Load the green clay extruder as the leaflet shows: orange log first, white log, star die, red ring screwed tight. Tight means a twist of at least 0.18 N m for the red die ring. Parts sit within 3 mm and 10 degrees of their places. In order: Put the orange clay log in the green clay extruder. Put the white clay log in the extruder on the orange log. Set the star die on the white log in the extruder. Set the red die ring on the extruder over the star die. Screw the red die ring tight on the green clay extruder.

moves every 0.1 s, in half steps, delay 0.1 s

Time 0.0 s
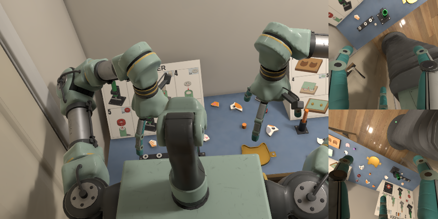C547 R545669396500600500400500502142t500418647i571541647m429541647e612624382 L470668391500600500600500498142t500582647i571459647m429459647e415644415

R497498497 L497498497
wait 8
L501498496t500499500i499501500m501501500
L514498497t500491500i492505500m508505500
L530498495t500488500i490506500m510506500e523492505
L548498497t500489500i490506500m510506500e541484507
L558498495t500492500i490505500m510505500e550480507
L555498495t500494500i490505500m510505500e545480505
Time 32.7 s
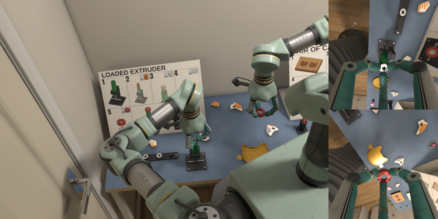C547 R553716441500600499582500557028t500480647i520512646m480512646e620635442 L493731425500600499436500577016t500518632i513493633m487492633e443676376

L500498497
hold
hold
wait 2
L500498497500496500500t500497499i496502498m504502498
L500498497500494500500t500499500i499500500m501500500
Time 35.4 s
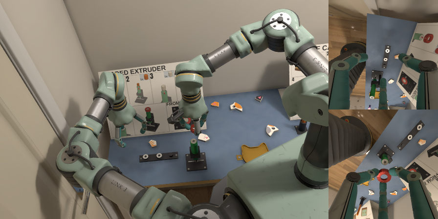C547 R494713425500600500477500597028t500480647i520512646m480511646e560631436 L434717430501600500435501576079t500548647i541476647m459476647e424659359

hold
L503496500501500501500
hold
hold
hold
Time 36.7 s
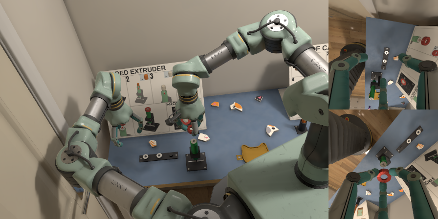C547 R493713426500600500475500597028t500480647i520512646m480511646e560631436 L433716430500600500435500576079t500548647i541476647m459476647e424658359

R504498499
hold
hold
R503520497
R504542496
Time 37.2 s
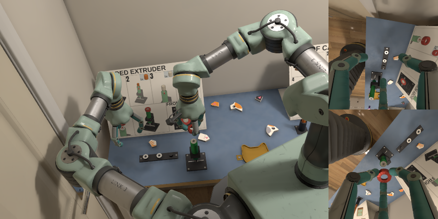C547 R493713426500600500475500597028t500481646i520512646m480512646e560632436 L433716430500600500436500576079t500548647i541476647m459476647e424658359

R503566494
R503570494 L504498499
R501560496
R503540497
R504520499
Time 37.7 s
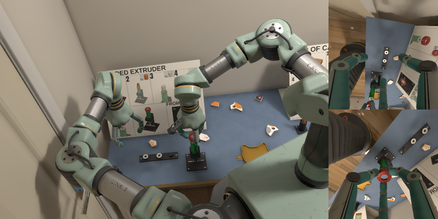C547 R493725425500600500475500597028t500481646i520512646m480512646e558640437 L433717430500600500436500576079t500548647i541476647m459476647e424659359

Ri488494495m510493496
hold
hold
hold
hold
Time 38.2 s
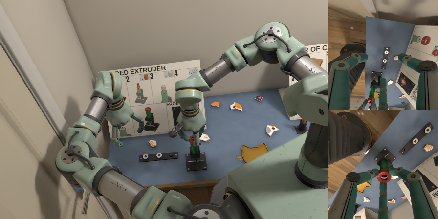C547 R493727425500600500475500597028t500481646i520512646m479511646e558641437 L434717430500600500436500576079t500548647i541476647m459476647e424658359

hold
R501500499
R501504499
R501508499500504500500
R503508497500512500500
R503506497500530500500
R501504499500552500500t500507497i490493495m512494494
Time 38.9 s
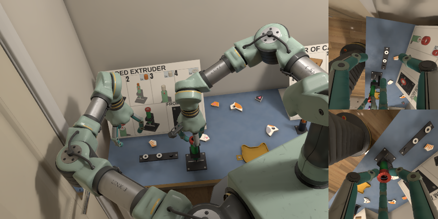C547 R493728425500600500477500597028t500481646i519512646m479512647e558642437 L434716430500600500436500576079t500548647i541476647m459476647e424658359

R501502501500586500500
R501498501500612500500
R501498501500632500500
R501498501500638500500
R501498501500640500500t500509497i488496496m510494496
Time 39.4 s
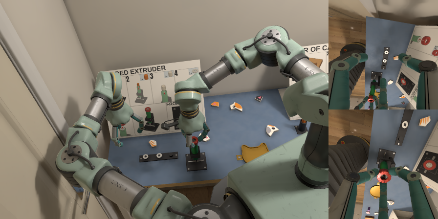C547 R493729425500600500545500589028t500480646i520511646m480512646e558645438 L434717430500600500436500576079t500548647i541476647m459476647e424659359

R501498501501640499500
R503498503501640499500
R503500503501640499500
R504500504501640501500
R506500503501640501500
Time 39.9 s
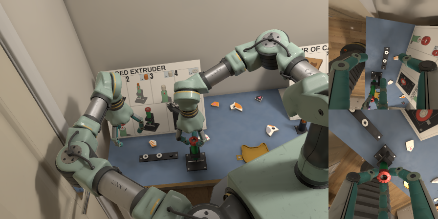C547 R492729426500600500600500509028t500480647i520512646m480511646e559649438 L433717430500600500436500576079t500548647i541476647m459476647e424659359

R506500503500640500500
R507500501500640500500
R507500501501642499500
R507500501501640499500
R508500500500640500500
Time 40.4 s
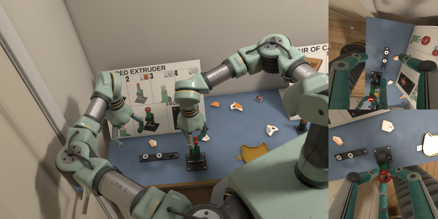C547 R493729426500600500561500421028t500481647i519512646m479511646e560654439 L433717430500600500436500576079t500548647i541476647m459476647e424659359

R508500500500640500500i490493496
R508500497500640500500
R508500497499640499500
R508500497500640500500
R507500496500640500500
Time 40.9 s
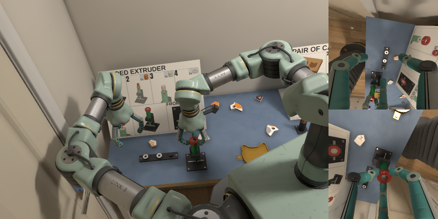C547 R493729426500600500466500406028t500481646i520512647m479512646e562660440 L433717430500600500436500576079t500548647i541476647m459476647e424658359

R507500496501640499500
R506500494500638500500e500544494
R506500494500624500500e499544493
R504500496500602500500t500507497i488494495m511492495 Le506508508
R504500496500566500500
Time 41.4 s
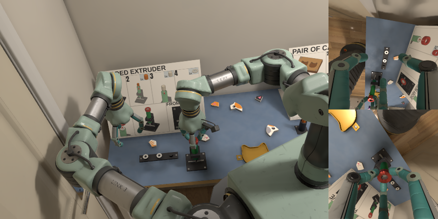C547 R494729426500600500403500475028t500481646i520512647m480513646e563668439 L434716430500600500436500576079t500548647i541476647m459476647e424659359

hold
hold
R504500499500502500500
hold
hold
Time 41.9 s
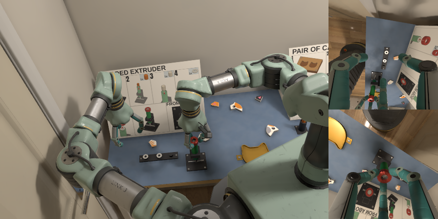C547 R494729425500600500400500496028t500481646i520512647m480512646e563669439 L434717430500600500436500576079t500548647i541476647m459476647e424659359

R501500499499488499500t500505498i491496496m509494496
R500500500499472499500t500502499i497498499m503498499
R500500500500444500500t500499500i501500500m499500500
R501500499500418500500t500498500i502501500m498502500
R501500499500390500500t500497500i503501500m497503500
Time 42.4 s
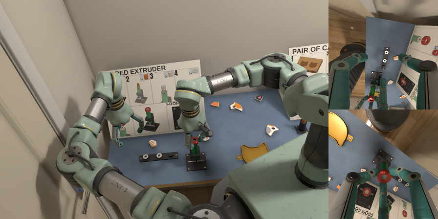C547 R494729426500600499401500484030t500480647i521513647m479512646e563668439 L434717430500600500436500576079t500548647i541476647m459476647e424659359

R501498499500372500500t500496500i503502500m497503500
R501496499499360501500t500493500i503501500m496502500
R503496497499358501500t500495500i501500500m498500500
R503496497499356501500m501499500
R503498497499356501500
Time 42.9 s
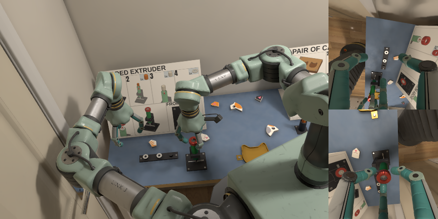C547 R493730426501600500459500409041t500472647i524514647m474515646e562660439 L434717430500600500436500576079t500548647i541476647m459476647e424659359

R501496499500356503500
R503498497500356500500
R503496497501356501500
R504498499500356500500
R503496500499356501500
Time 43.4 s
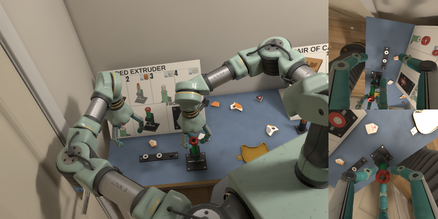C547 R493730425500600501557500418040t500472647i524514647m476514646e560653439 L433717430500600500436500576079t500548647i541476647m459476647e424659359

R503496500499356501500
R504496499499356501500
R504498499500356500500
R504498499500356500500
R501498499500356500500
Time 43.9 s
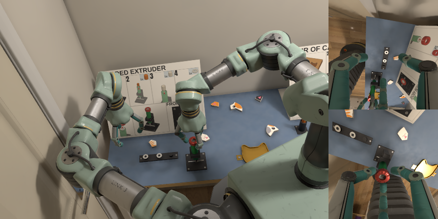C547 R493730426500600500600500508040t500472647i524514647m476514646e559648438 L434717430500600500436500576079t500548647i541476647m459476647e424659359

R501496499499358501500
R503498497499356501500
R504498499499356501500
R504498499500364500500
R503496500500402500500
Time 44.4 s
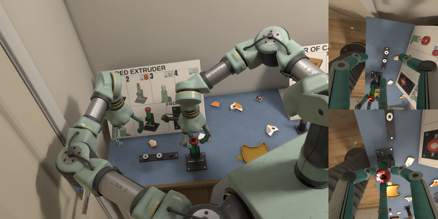C547 R493730425500600500553500585040t500472647i524514647m476514646e558644438 L434717430500600500436500576079t500548647i541476647m459476647e424659359

hold
hold
hold
hold
R504498499501510501500t500505500i496498500m503498500
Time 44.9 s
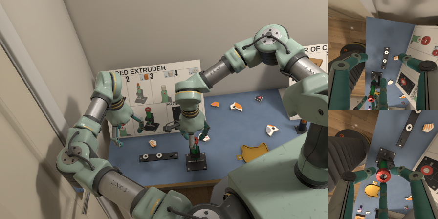C547 R493730426500600500513500599040t500472647i524514647m476514646e557643437 L434717430500600500436500576079t500548647i541476647m459476647e424659359

R503498497501526501500i495497500m504498500
R503498497500554500500t500505500i495497500m504498500
R504498499500580500500t500500499i495497500m504498500
R503498500500606500500i499500499m504498500
R506498500500624500500t500499500m504497500
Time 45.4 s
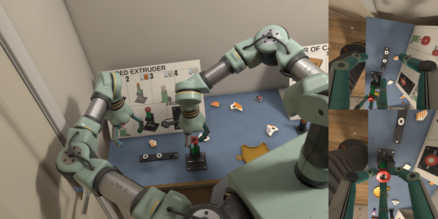C547 R493730426500600500551500586031t500475646i521511648m481512647e558644438 L433717430500600500436500576079t500548647i541476647m459476647e424659359

R504498499500636500500t500506498i492496496m505496497
R503496497501640501500t500517493i479488489m516489490
R503498497501640501500t500526487i470482481m526483481e504528504
R501496499500640500500t500528485i469481478m529481479
R501496499500640500500i470482479m528480479
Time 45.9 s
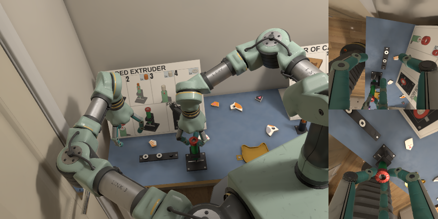C547 R493730426500600500600500505027t500476646i517510646m484512646e560648439 L434717430500600500436500576079t500548647i541476647m459476647e424659359

R501496499500642500500
R503496500501642499500t500527486m527479479
R503496500501642499500i472481479
R503496500501640499500
R503496500500640500500
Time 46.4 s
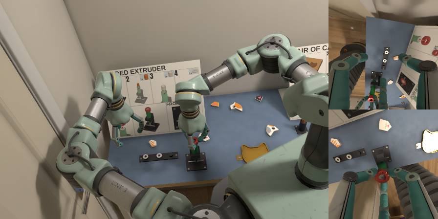C547 R493730425501600500557500418026t500477646i516510645m484512646e560653439 L433716430500600501435500576079t500548647i541476647m459476647e424659359

R504494501501640501500e504536501
R504494501500642500500i472481480m527478479
R506494503501642499500
R506496503501642499500
R506496503501640499500m526477478
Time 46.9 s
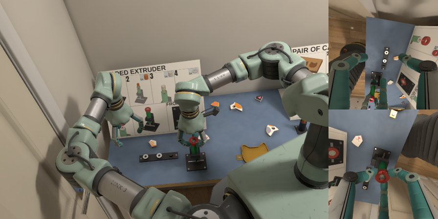C547 R493730425500600500461500408026t500477646i517511646m483512646e562660439 L433717430500600500435500576079t500548647i541476647m459476647e424659359

R506494503501640499500
R507494501500642500500
R509494503500634500500
R509496503500598500500
Rm526476478
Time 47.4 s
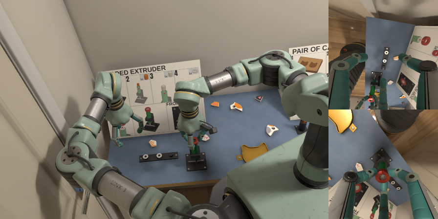C547 R493730425500600499402500478027t500477646i517511646m483512646e563667439 L433717430500600500436500576079t500548647i541476647m459476647e424659359

R508494500
hold
hold
R513494501501488499500t500521490i478484486m522484485
R514492503501474499500t500507497i492494496m507493496
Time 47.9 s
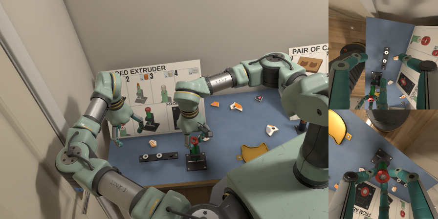C547 R493730425500600499401500485027t500477646i517511646m483512646e563668439 L433717430500600500436500576079t500548647i541476647m459476647e424659359

R514492503501446499500t500499500i501500500m499500500
R513494501501420499500t500497500i502500500m498500500
R510494501500392500500t500496500i502499499m498500499
R508496500500372500500i501498499m499500499
R504496499500360500500t500499500
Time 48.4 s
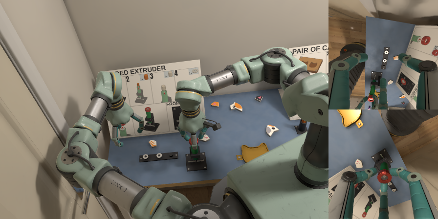C547 R494729426500600500419500441036t500475646i520514647m478515647e563664439 L434716430500600500436500576079t500548647i541476647m459476647e424659359

R503498497500356500500
R501498496500356500500m504500499
R503498497500356500500m505499499
R504496499499358501500
R506496500499358501500m505498499
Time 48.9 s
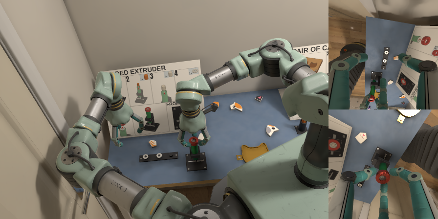C547 R494729426500600500518500402036t500474646i520513646m478515646e562655440 L433717430500600500436500576079t500548647i541476647m459476647e424659359

R504496501499358501500
R503498500500356500500
R503498500501356501500
R501498499500356500500m503499499
R504496499499356501500
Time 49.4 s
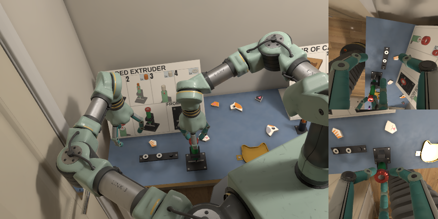C547 R494729426500600500594500465034t500473646i520513646m481514646e561649439 L434717430500600500436500576079t500548647i541476647m459476647e424659359

R503496497499356501500t500501500
R504498499499358501500m501499499
R504498499500358500500t500502500m499500500
R504498499500358500500m498500500
R504496499500356500500t500503499m497501501
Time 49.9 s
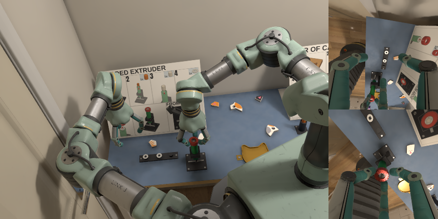C547 R494729426500600499578500562034t500473647i520513646m481514645e559645438 L434717430500600500436500576079t500548647i541476647m459476647e424659359

R504496499499356501500
R504496499499364501500t500503499
R503498500499402501500t500503499
hold
R503498497500482500500
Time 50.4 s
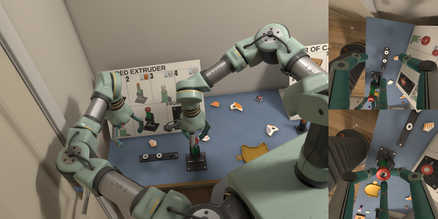C547 R494729426500600499507501600035t500475646i521515646m479514646e558642437 L434717430500600500436500576079t500548647i541476647m459476647e424659359

hold
hold
Ri500497499
R504496499500506500500t500498501i502498500m502496501
R504496499500516500500
R503498500500538500500t500498501m503496500
